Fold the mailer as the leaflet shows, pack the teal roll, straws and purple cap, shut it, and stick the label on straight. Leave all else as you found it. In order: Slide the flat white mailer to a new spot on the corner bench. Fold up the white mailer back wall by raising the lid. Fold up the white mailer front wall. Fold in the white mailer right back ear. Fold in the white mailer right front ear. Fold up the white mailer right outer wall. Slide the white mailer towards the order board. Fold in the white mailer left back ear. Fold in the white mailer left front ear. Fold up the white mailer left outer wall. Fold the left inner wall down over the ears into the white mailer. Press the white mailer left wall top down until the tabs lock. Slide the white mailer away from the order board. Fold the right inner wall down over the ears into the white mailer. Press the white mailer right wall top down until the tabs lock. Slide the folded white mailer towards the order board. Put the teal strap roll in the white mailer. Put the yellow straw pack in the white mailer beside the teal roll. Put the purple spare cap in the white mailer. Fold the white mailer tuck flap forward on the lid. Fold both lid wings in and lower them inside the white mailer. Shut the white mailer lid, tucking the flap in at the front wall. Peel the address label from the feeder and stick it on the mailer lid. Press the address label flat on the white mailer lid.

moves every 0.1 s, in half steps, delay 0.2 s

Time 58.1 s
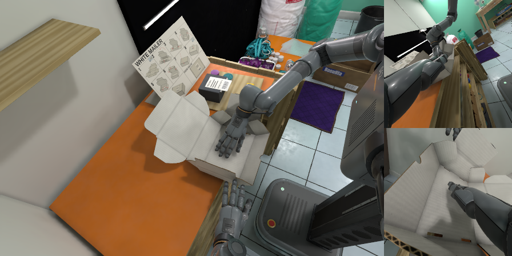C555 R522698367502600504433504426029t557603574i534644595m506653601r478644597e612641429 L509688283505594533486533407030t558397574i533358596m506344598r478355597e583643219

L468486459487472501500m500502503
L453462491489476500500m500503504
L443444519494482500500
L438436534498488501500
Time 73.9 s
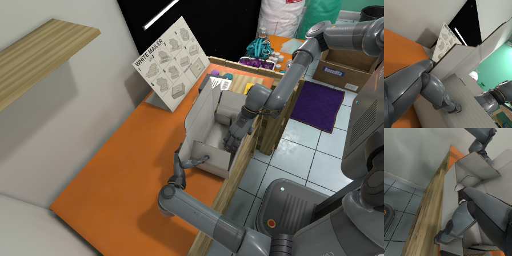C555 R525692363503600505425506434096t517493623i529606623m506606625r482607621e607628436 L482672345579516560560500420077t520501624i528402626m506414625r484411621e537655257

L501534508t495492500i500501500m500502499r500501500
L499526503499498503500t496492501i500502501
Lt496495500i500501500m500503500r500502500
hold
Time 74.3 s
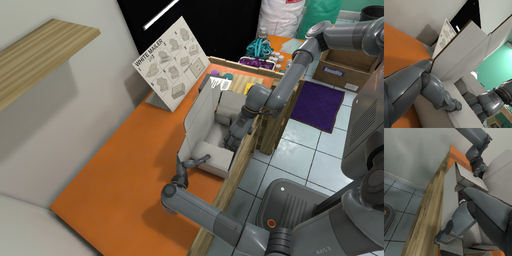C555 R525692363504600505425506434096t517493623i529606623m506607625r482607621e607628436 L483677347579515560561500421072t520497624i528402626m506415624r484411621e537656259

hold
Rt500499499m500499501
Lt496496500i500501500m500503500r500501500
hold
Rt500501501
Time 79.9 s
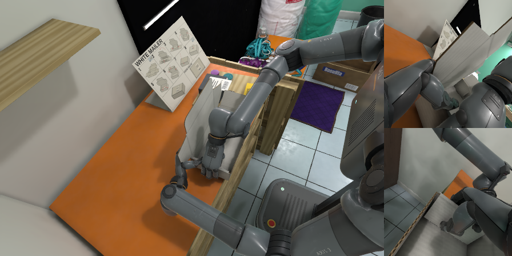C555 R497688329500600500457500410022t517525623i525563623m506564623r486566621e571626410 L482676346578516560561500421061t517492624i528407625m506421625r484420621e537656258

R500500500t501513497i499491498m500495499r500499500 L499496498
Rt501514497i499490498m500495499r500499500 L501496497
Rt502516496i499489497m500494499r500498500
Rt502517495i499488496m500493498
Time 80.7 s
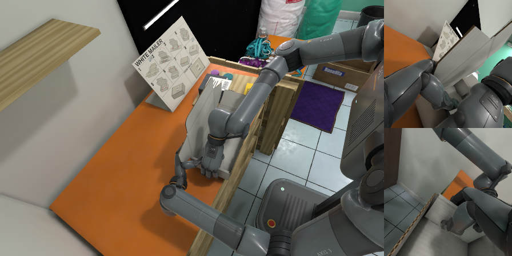C555 R497688329500600500457500410017t517527623i525560624m506560624r486563620e571626410 L482675346578516560561500421062t517492624i528407625m506421625r484420621e537655257

hold
Rt503522493i499485495m500492497r500498500 L500500500
Rt503524492i499482494m500489496
Lt500502500i499505500m500490500r499492500
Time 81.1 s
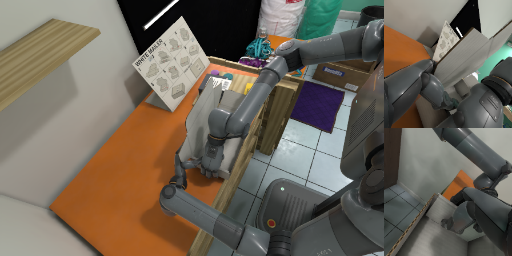C555 R497688329500600500457500410013t517530623i525559624m506559624r486561620e571626410 L482674346578516560561500421062t517492624i528407625m506421625r484420621e537655257

Rt503525491i499482493m500490496r500498500 Lm500488499
Rt503524490i499484493m500491496r500498499 Lm500489499
Rt504525489i499484493r500497499 Lm500498500
Rt505527489i499483493m500490496 Lm500502500
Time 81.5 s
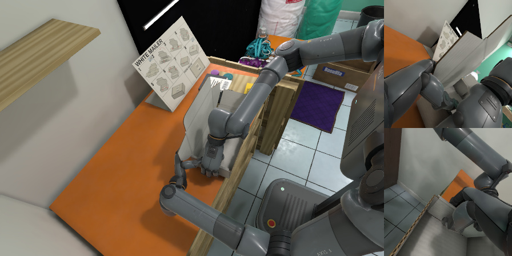C555 R497688329500600500457500410004t516534622i524553624m506555623r486559620e571626410 L482675346578516560561500421066t517494624i527411625m506411624r484413621e537655257

Rt505528488i499482492
hold
Rt505530487m500490495r500499500
Rt505531486i498481491m500489495
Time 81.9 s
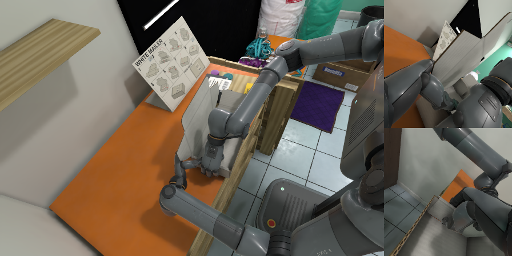C555 R497688329500600500457500410003t516534622i524553624m506554624r487556619e571626410 L482675346578516560561500421066t517494624i527411625m506411624r484412621e537655257

Rt506532485m500489494r500499500 L497502497
L487508490
Rt506534484i498480490m500488494r500498500 L481512484500498500500
L488518487
Rt506535482i498479489m500488493 L498520494
R502502499r500497499 L502518499t497500499
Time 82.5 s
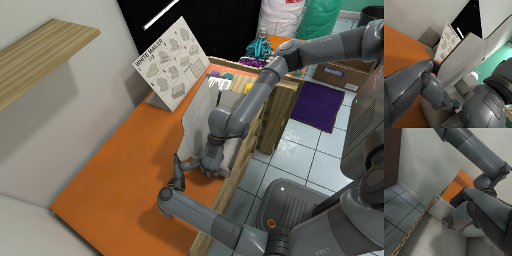C555 R497688329500600500457500410003t516534623i524553624m506554624r487555620e571626410 L479676344578516561562500421066t518494624i527412625m506411624r484412621e536655258

R500504500 L502518499t493501499
R500506500 L502520499
R500508500 L502522499t490502499
R500512500 L502524499
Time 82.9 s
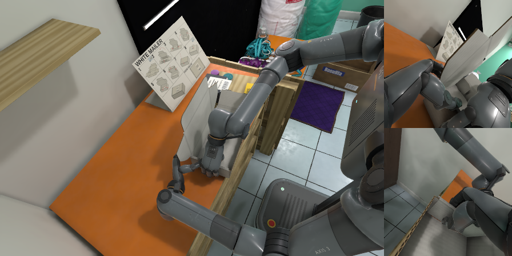C555 R497688329500600500457500410003t516534623i524552624m506554624r487555620e571627410 L479678343578515561562500421066t525494624i527412625m506411624r484412621e535655259

L504526498t487502499
R501512502 Lt484502500
Lt481502500
Lt479503499
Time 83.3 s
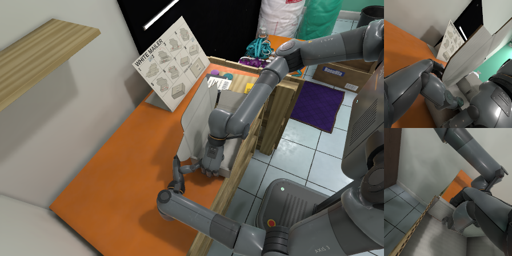C555 R497689329499600500457500410003t516533623i524552624m506553623r487554619e571627410 L479680343578515561562499421066t529494623i527412625m506411624r484412621e535655260

Rt508536482i498481490 Lt477503499
L501508497t476506498i500499499m500498500r500497500
L492474490500498504500e502496478
R501510502 L480448472499496507500t478507498r500498500
R501508502 L467450440497490510500t483505497i500499500
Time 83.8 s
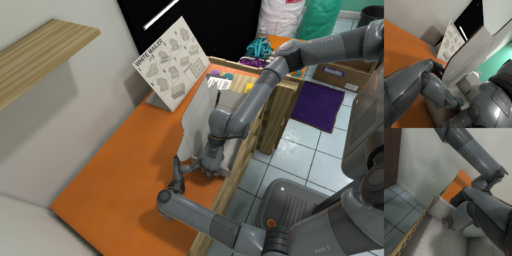C555 R497689329499600500457499410003t516533623i524552624m506553623r487555619e571627410 L479678343578515561562498421067t523494624i527411625m506411624r484411621e535654258

L460460419495488513500t501500500
R503506501 L461468410490486513500t507497501
L468470416487486516500t512497502
R501504502 L487476432480488519500
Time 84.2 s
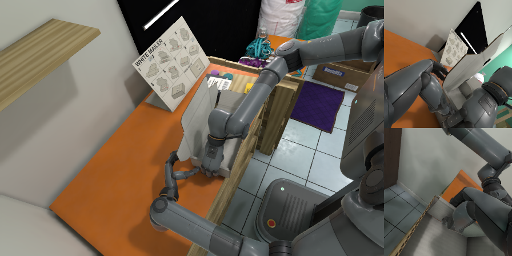C555 R497689329500600500457500410003t516533623i524552624m506553623r487554619e571627410 L471669330572524566568499426073t506499622i528410624m506410624r484410621e536650247

L507478449474490521500
R502502499 L517480458474492521500
L520482464475492523500t501500500
R500500500 L520482464473492524500
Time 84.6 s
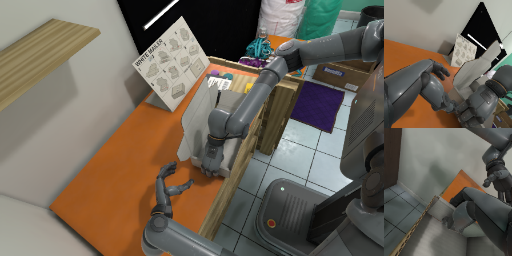C555 R497688329500600500457500410003t516533623i524552624m506553623r487554619e571627410 L469665316560544566574499433070t516497624i528410624m506410624r484410621e542646234

L520482464472492522500e534464445
R501498502 L520482464472492522500
R499498498 L517484467474496521500
R491498489500502500500 L504492472478510520500
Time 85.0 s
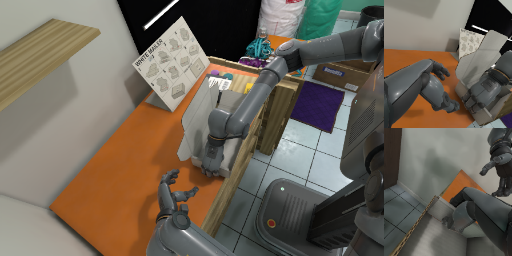C555 R497688329500600500457500410003t516533623i524552624m506553623r487554619e571627410 L472662307547566559579499438070t517497624i528410624m506410624r484410621e549639223

R483498479 L489498479482520518500
R479500476500504500500 L481502480482524518500
R479500476 L482502477481526517500
R482498477503502501500 L485500478481526517500
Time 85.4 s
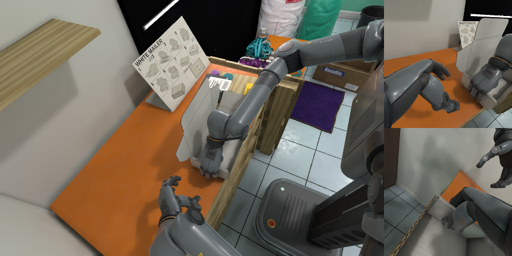C555 R495688326500600500456500410003t517533623i524552624m506553623r487554619e569627406 L472660301539581543573501432070t517497624i528410624m506410624r484410621e547634220

R483498479501502502500 L487498479482524518500
R484500476501504502500 L485500478482524518500
R482500477 L485502478482526518500
R480500478500504500500 L485502478481526517500
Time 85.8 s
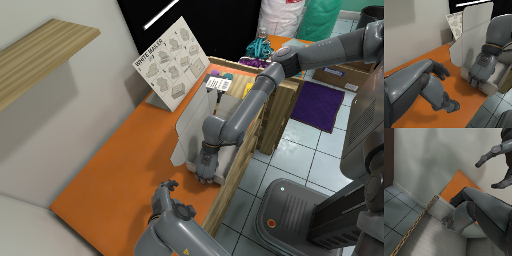C555 R490688321500600500454500411003t517533623i524552624m506553623r487554619e566627401 L468661296534591524559500419070t517497624i528410624m506410624r484410621e541629221

R482498477500504500500 L485502478481524517500
R484498476i498482491m500489494r500497499 L487500479482524518500
R482500477501502502500 L487500479483524518500
R482500477501504502500 L487502479482524518500
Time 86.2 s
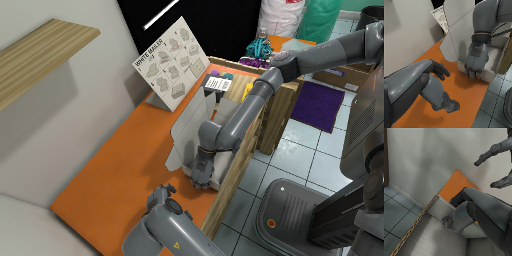C555 R486688316500600500452500412003t517533623i524552624m506553623r487554619e563626394 L464662290524597506543494410070t517497624i528410624m506410624r484410621e537625221

R481498475 L486502477482524518500
R481498475500504500500 L486502477481524517500
R485498480 L488502481485522515500
R492500490 L494502490490512508500
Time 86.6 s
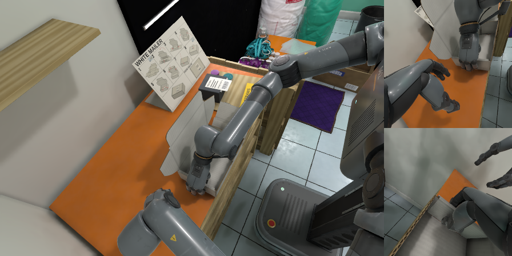C555 R482688311500600500450500413003t517533623i524552624m506553623r487553619e561625387 L461662285510599489527487405070t517497624i528410624m506410624r484410621e535622221

hold
R500498500
hold
hold
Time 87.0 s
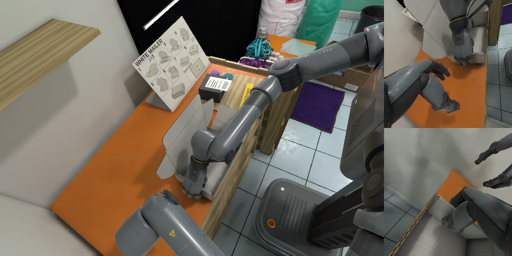C555 R481688309500600500449500414003t517533623i524553624m506553623r487553619e561625385 L459663283504598483521482404070t517497624i528410624m506410624r484410621e535621221

hold
L503500501
hold
hold
Rt507533485i499483492m500490495
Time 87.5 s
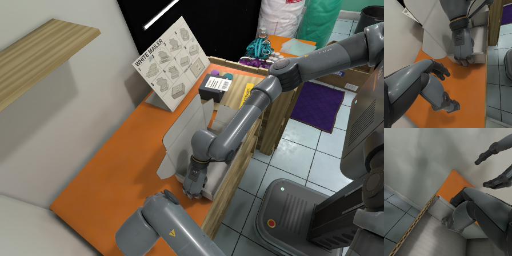C555 R481688309500600500449500414003t517533623i524553624m506553623r487553619e561625385 L460663283504598483521483404070t517497624i528410624m506410624r484410621e535621221

Rt503516495i500492497m500495498r500499500
Rt499500500i500501500m500501500r500501500
Rt500499500
Rt500499500i500502500m500502500r500502500
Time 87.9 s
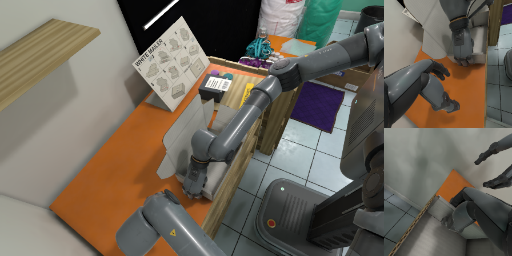C555 R481688309500600500449500414005t517532623i524553624m506553624r487554619e561625385 L460663283504598483521483404070t517497624i528410624m506410624r484410621e535621221

Rt500499500i500502500m500502500r500503500
Rt500497500i500504500m500504500r500504500
R500494500t500492499i501513500m500511500r499511501
R500460500t500494500i501511500m500511501r499510501e493478514
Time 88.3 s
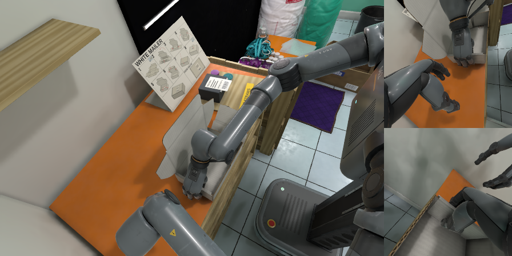C555 R481688309500600500449500414011t517529623i524556624m506557624r487557619e561625385 L460663283504598483521483404070t517497624i528410624m506410624r484410621e535621221

R501422502t500498500r499508501e490464528
R501420513494500507500
R504442526486502512500
R505470539477502518500m500501500 L501498502
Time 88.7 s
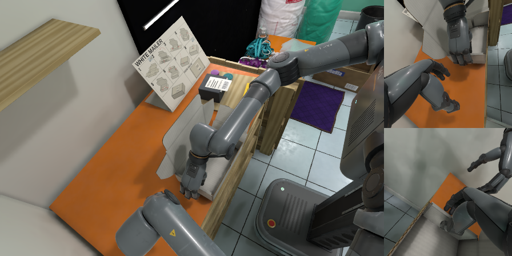C555 R480676309498600499449498414026t517524623i525567624m506567625r486567620e560620390 L460663283504598483521483404070t517497624i528410624m506410624r484410621e535621221

R506492545474502521500
R503514533481502517500
R502528516492500508500
R501532502
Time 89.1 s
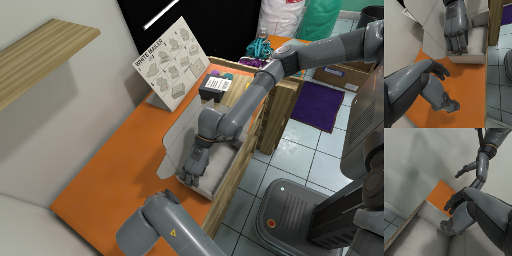C555 R481672317484597483449477417026t517525623i525567624m506568625r486568621e567626404 L460663283504598483521482404070t517497624i528410624m506410624r484410621e535621221

R500528500500500500500
R500528500i500502501
R502536504
R501538502
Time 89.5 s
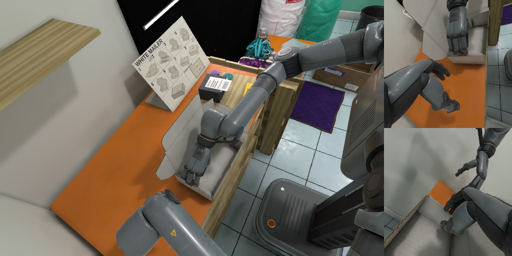C555 R481676317482597481450474417025t517525623i525566624m506567624r486568621e569629404 L460662283504598483521483404070t517497624i528410624m506410624r484410621e535621221

hold
hold
hold
hold
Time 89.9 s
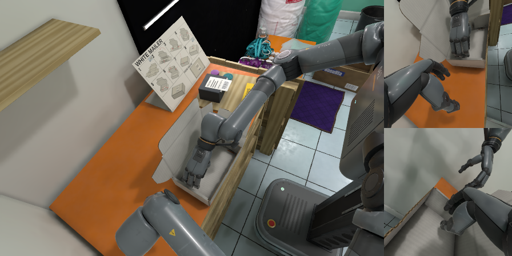C555 R481681317483597483450476417027t517525623i525568625m506568624r486568621e569630403 L459663283504598483521483404070t517497624i528410624m506410624r484410621e535621221

hold
R497470497
R494444490500502500500
R489458479
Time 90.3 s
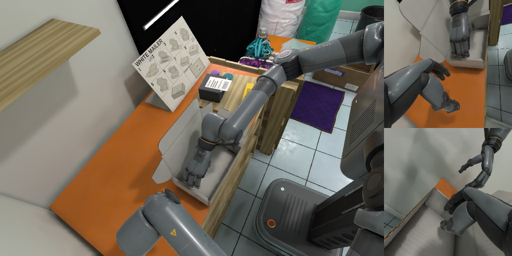C555 R481678317483597482450476417027t517525623i525568625m506568625r486568621e568629403 L460663283504598483521483404070t517497624i528410624m506410624r484410621e535621221

R485488469500504500500
R489510479
R496520491
R500522500
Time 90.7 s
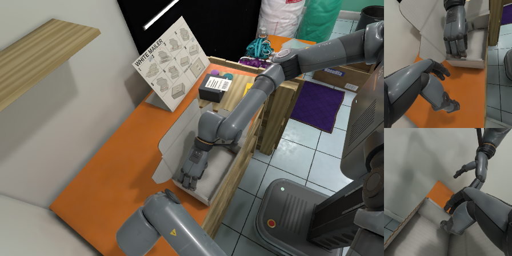C555 R478674312483597483448477418027t517525623i525568625m506568625r486568621e566627399 L460663283504598483521483404070t517497624i528410624m506410624r484410621e535621221

R501518502
R501520502
hold
Ri500499500
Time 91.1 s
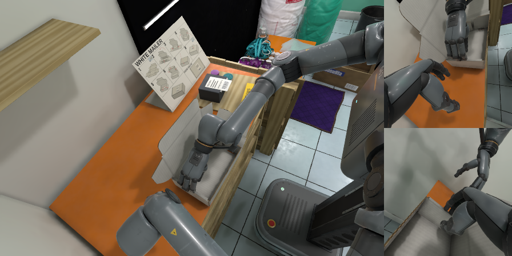C555 R478675312482597482448475418027t517525623i525569625m506568625r486568621e566629398 L460662283504598483521482404070t517497624i528410624m506410624r484410621e535621221

hold
R501518502504500498500
R501520502
R501526502
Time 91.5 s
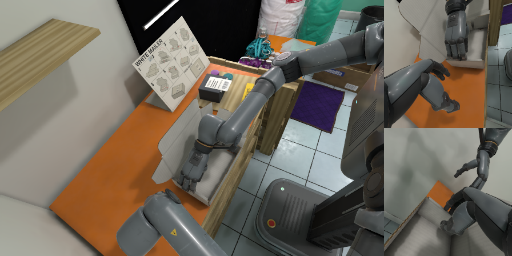C555 R478675312481596481448474419026t517525623i525568624m506568624r486568621e566629398 L460662283504598483521483404070t517497624i528410624m506410624r484410621e535621221

R501532502i500500501
R501538502
R501542502
R502544504
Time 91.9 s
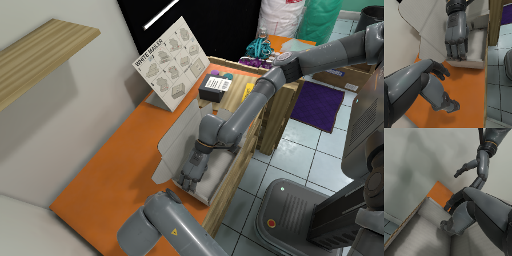C555 R478675312480596480448473419027t517525623i526569625m506569625r486568621e567629398 L460662283504598483521483404070t517497624i528410624m506410624r484410621e535621221

hold
Ri500497500
Ri500496500m500497500
Rm500496500
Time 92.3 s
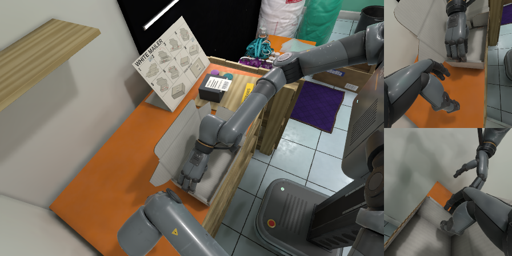C555 R478675312480596479448471419029t517525623i526571625m506571625r486568621e567630398 L460662283504598483521483404070t517497624i528410624m506410624r484410621e535621221

R502536504i500495500
R502528504i499494500m500495500e495492498
R500518504
R500510504
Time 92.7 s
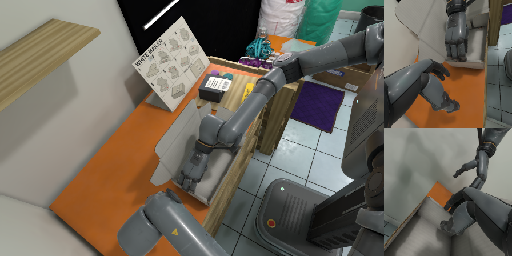C555 R478675312480596480448472419027t517525623i525568625m506568625r486568621e566629398 L460662283504598483521483404070t517497624i528410624m506410624r484410621e535621221

R498502505
R498494505i500498499
R499490503m500501500
R500490500i500501500m500502500
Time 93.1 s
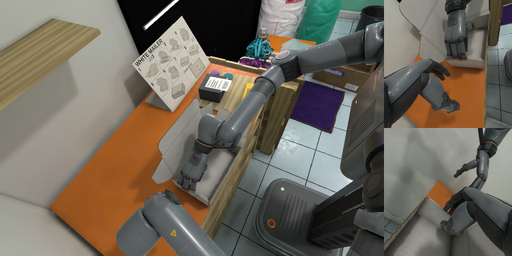C555 R478674312482597482448475418024t517525623i525565625m506566625r486568621e566627399 L460663283504598483521483404070t517497624i528410624m506410624r484410621e535621221

Ri500503500
hold
hold
R503510501
